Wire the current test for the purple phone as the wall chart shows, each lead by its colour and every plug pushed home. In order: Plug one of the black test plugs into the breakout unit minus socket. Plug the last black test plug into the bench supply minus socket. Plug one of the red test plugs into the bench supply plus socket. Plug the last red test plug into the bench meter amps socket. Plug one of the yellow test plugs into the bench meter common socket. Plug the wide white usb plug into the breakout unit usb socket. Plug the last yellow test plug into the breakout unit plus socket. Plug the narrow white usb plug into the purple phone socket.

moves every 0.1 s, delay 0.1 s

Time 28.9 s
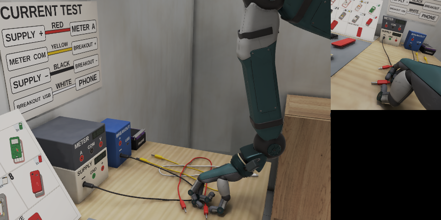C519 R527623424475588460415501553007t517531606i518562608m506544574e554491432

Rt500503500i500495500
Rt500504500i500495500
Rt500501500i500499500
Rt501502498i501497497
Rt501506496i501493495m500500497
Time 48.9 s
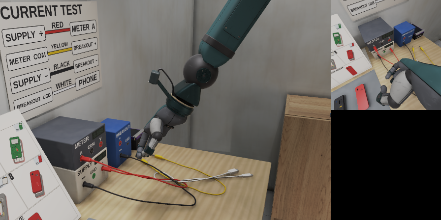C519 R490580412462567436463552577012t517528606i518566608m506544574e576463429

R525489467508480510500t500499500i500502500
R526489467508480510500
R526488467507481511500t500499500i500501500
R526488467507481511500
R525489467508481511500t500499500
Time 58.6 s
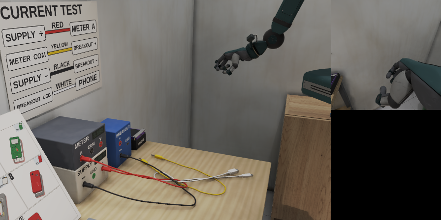C519 R554566565441576473451494587016t517525606i517569607m506544574e640451539

B552504582
B552505582
B551505581
B549504577
B548504574
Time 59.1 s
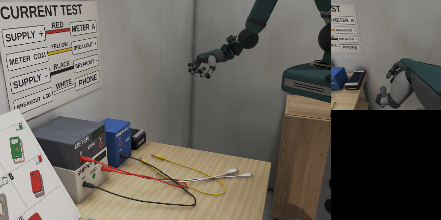C519 R530566548453576455426494567016t517525606i517569607m506544574e620451551

B547504573
B545504571
B542504566
B540503562
R500500500 B537503557
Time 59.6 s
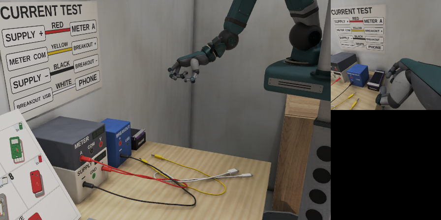C519 R514566528467576444411494544016t517525606i517569607m506544574e599451556

B534503553
B531502547
B528502540
B525502535
B520502528
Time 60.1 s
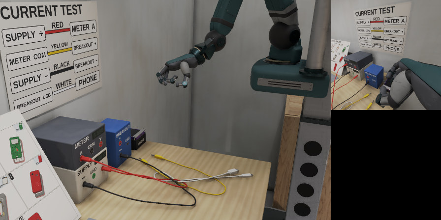C519 R507566511479576439403494526016t517525606i517569607m506544574e584451555

B516501522
R501499501 B512501517
B509501512
R500500501 B505501507
hold
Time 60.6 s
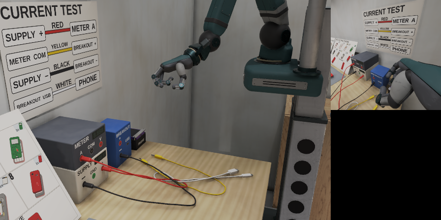C519 R504566505484576437402494519016t517525606i517569607m506544574e577451555

hold
hold
hold
hold
hold
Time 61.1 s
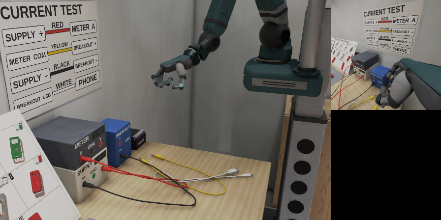C519 R504566505484576437402494519016t517525606i517569607m506544574e577451555

hold
hold
R496508496501499500500 B500500500
R493517492503498499500
R489525487504496498500
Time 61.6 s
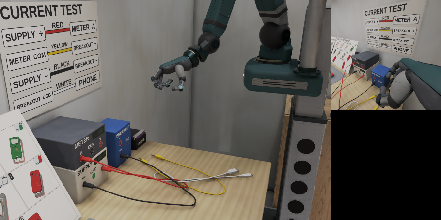C519 R503568504485577438402494517016t517525606i517569607m506544574e575452554

R485531484505495499500t499499500i499501500
R482538480507494498500
R480544478508494498500
R480545478507494498500
R481543479507494498500
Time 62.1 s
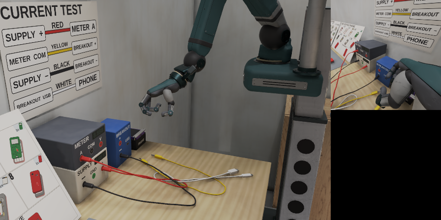C519 R494589494494585447400497506017t517524606i517570608m506544574e559465543

R483538481506494498500
R484534483505495499500
R488530488504496499500
R492527492503498499500
R495522496501499500500
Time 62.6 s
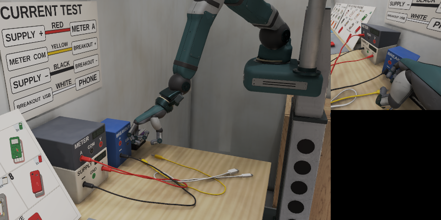C519 R486609485501590456400500497018t517524606i517570608m506544574e548483533

R498518499
R500510501
hold
R500500501
hold
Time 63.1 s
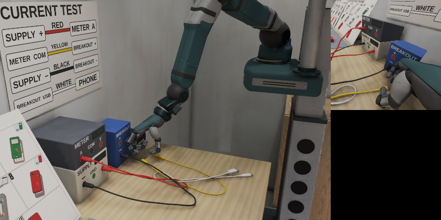C519 R485615484501590456400500496018t517524606i517570608m506544574e545490531

R500501500
R500506500
R500512501
R500514501
R500514500
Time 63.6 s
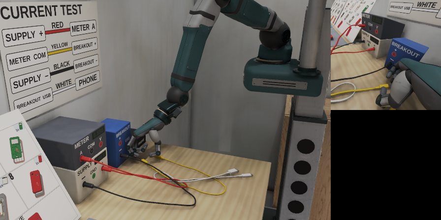C519 R485619484502590456400500497018t517524606i517570608m506544574e543492531

R500510500
R500507501
hold
R500501500
Rt501505500i501495500
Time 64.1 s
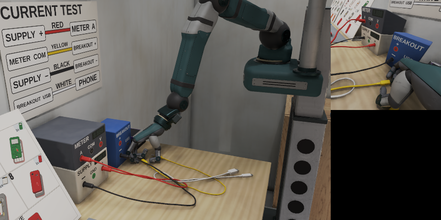C519 R485623484501590456400500497018t517524606i517570608m506544574e542496530

hold
Ri501495500
Ri500495500
Rt500501500i500495500
Rt500502500i500495500
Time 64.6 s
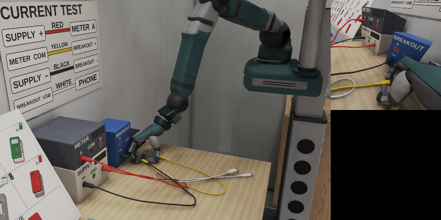C519 R485623484501590456400500497009t518529606i518563608m506544574e542496530

Rt500503500i501495500
Rt500504500i501495500
Rt500504500i500495500
Rt500501500i500499500
Rt501502498i501497498m500500499
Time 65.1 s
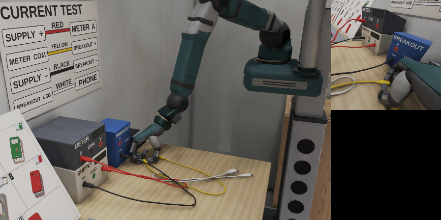C519 R485623484501590456400500497003t517533607i518557609m506544574e542496530

Rt501506496i501493495m500500497
Rt501509495i502491494
Rm500500497
Rt500509496i502490495m500500497
Rm500500497
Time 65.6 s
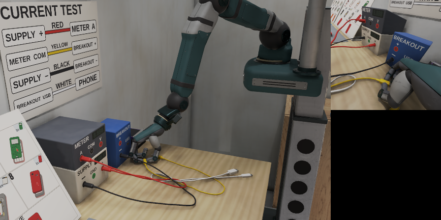C519 R485623484501590456400500497001t519534605i520556607m506544571e542496530

Rm500500497
Rm500500497
hold
R501499500t500508496i501491495m500500497
R504498499500499500500t500506497i501493496m500500497
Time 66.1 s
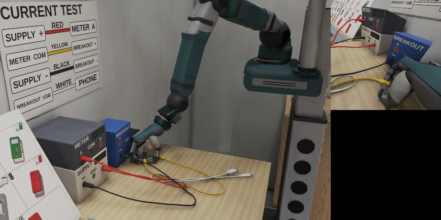C519 R485623484501590456400500497001t518534606i519556608m506544566e542496530

R508497498t500505498i501494497
R514497496500498500500t500504498i501495497m500501498
R519498495500497500500t500503498
R522499494500496500500i501496498
R524501493500496500500i501496498
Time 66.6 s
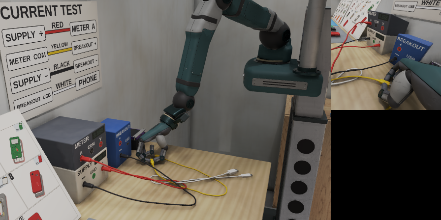C519 R492622482503590456400500493001t518534606i519556608m506545563e544494528

R522502493500496500500t499502499m500500501
R518503494501496500500
R510502496506492500500m500500502
R503500497511488502500
R500499498513486503500i500497498
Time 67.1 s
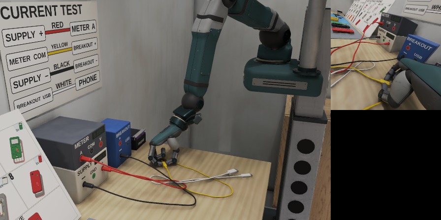C519 R501623480507593463402500481001t518534606i519556608m506545564e547493525

R501500499513485503500
R501499499512484504500m500499501
R500499499512484505500
R500500499511484506500
R500500498510484506500
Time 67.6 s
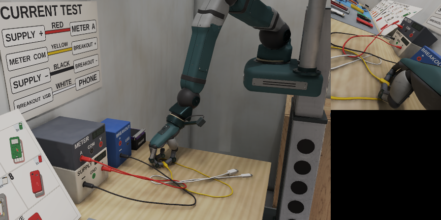C519 R501623480506599488412500453001t518534606i519556608m506544565e549490525

R500499498510484506500
R500499499509483507500
R501500500509483508500
R501500500508484508500
R501500499507484509500
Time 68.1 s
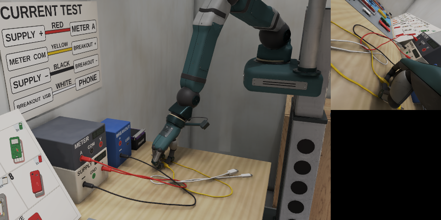C519 R500623480493600506431500428001t518534606i519556608m506544566e550490524

R501500499507484510500
R501500500507484510500
R501500500507484511500
R501500499506485512500
R501500499505485512500
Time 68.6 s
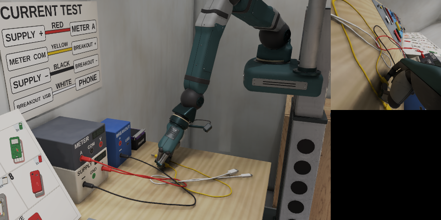C519 R500623480471595514456500410001t518534606i519556608m506544566e551490522

R502501500505486513500
R502501501504486514500
R501500500504487515500
R501500500503489514500
R501501500502493509500
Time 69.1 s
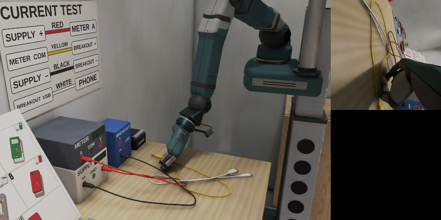C519 R500622480444582511481500402001t517534606i519556608m506544566e551492521

hold
hold
Rt500503498i501495498m500500501
R500498501t501509495i502490495
R500491500t502515492i503485491
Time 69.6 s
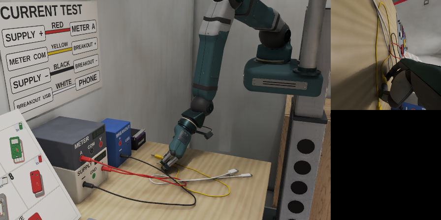C519 R500622480439579510485500401001t517534606i519556608m506544566e551493520

R499482499499500500500t502517490i503484489m500501498
R496472495498501500500t502518490i503483489
R492465490497501500500m500501498
R488462486496502500500m500500498
R486460483495502500500t503518489
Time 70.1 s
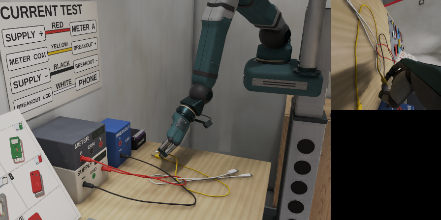C519 R497608477439579508483497401001t517534607i519555608m506545564e554485523

R485460482495502500500
R483462480494503500500
R479472474494502500500
R475484468494502500500
R472494465494502500500
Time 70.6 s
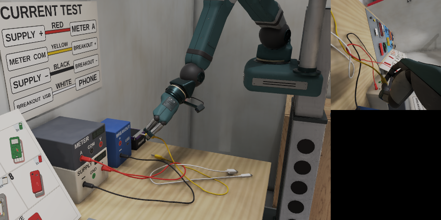C519 R487590464440580503479487403001t516534607i519555608m506545563e559476526

R472499464494502500500
R474503465494502500500
R475506467495501500500
R475507472496501500500
R476507479496502501500
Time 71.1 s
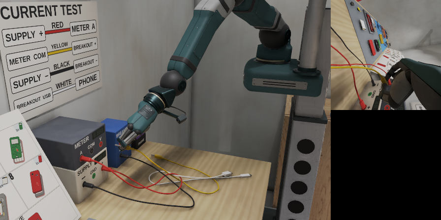C519 R471591446440580497475478406001t516534607i519556608m506545563e553490520

R478505490497502501500
R481503499499502501500
R485502503
R489502504500501501500
R494500502
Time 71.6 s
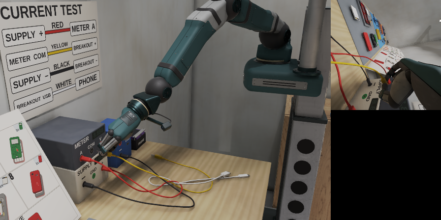C519 R461593443440580497472475407001t516534607i519556608m506545563e549500518

hold
hold
hold
hold
hold
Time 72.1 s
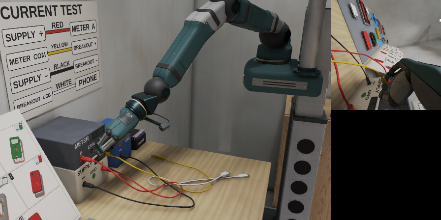C519 R460593443439579497472475407001t516534606i519556608m506545563e548501518

hold
R499500501499502496500
R497500501499504492500
R496500501498505491500
R497500502498505492500
R499500502499503495500t505518489m500501500
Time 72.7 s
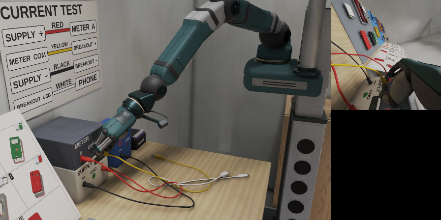C519 R459593443446584499465476409001t516534606i519556608m506545563e548502519

hold
hold
hold
hold
hold
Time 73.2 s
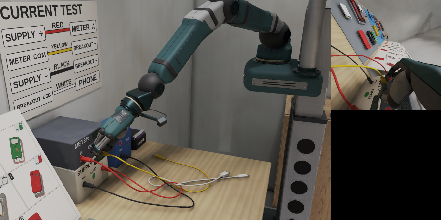C519 R459593444450587499462477411001t518534607i519555608m506545563e547502519

hold
hold
hold
hold
hold
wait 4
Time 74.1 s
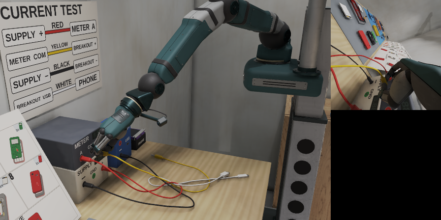C519 R459593444450587499462477411001t518534607i519555608m506545563e547502519

hold
hold
hold
hold
hold
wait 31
